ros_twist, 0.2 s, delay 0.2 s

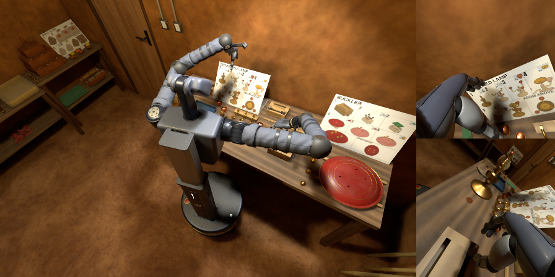R 329 -407 123, 2 6 -100, 26 96 7, 43, tips 16 18 125, 23 75 125, 7 76 126, -10 41 66, -21 40 59. L 608 -54 412, 0 0 -100, -100 0 0, 96, tips 15 12 123, 21 -106 124, 4 -106 125, -13 -107 122, -28 -104 102. Base. Camera -499 -360 1165, 53 29 -80, 33 -94 -12

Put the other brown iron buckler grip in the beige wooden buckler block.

right_twist: {linear: {x: 0.057, y: 0.019, z: 0.002}, angular: {x: 0.00, y: 0.00, z: 0.00}}
right_gripper: {position: 0.044}
right_thumb: {thumb_x: -0.004, thumb_y: -0.007, thumb_z: 0.000}
right_index: {index_x: 0.000, index_y: 0.006, index_z: 0.000}
right_middle: {middle_x: 0.000, middle_y: 0.005, middle_z: 0.000}
right_ring: {ring_x: 0.000, ring_y: 0.000, ring_z: 0.000}
right_little: {little_x: 0.000, little_y: 0.000, little_z: 0.000}
left_twist: {linear: {x: 0.000, y: 0.000, z: 0.000}, angular: {x: 0.00, y: 0.00, z: 0.00}}
left_gripper: {position: 0.096}
left_thumb: {thumb_x: 0.000, thumb_y: 0.000, thumb_z: 0.000}
left_index: {index_x: 0.000, index_y: 0.000, index_z: 0.000}
left_middle: {middle_x: 0.000, middle_y: 0.000, middle_z: 0.000}
left_ring: {ring_x: 0.000, ring_y: 0.000, ring_z: 0.000}
left_little: {little_x: 0.000, little_y: 0.000, little_z: 0.000}
cmd_vel: {linear: {x: 0.000, y: 0.000}, angular: {z: 0.00}}
